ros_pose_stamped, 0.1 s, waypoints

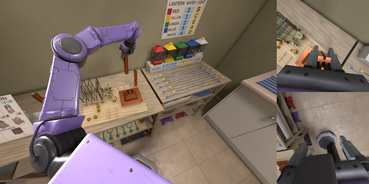R 461 -480 400, 0 0 -100, -71 -71 0, 94. L 647 407 339, 12 46 -88, 95 -32 -4, 28. Base. Head 26 50. Camera 120 34 694, 58 28 -77, 44 -90 0
right_pose: {position: {x: 0.4610, y: -0.4802, z: 0.3998}, orientation: {x: 0.924, y: -0.383, z: 0.002, w: 0.001}}
right_gripper: {position: 0.0940}
left_pose: {position: {x: 0.6474, y: 0.4066, z: 0.3387}, orientation: {x: -0.791, y: -0.561, z: -0.188, w: 0.157}}
left_gripper: {position: 0.0277}
base: {forward: 0.0000, left: 0.0000, turn_left: 0.000}
head: {pan: 0.455, tilt: 0.873}

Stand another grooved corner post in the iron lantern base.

right_pose: {position: {x: 0.4599, y: -0.4809, z: 0.3992}, orientation: {x: 0.927, y: -0.376, z: -0.001, w: 0.000}}
left_pose: {position: {x: 0.6337, y: 0.4073, z: 0.3985}, orientation: {x: -0.732, y: -0.632, z: -0.177, w: 0.181}}
left_gripper: {position: 0.0000}
base: {forward: -0.0001, left: 0.0000, turn_left: -0.001}
head: {pan: 0.450, tilt: 0.871}
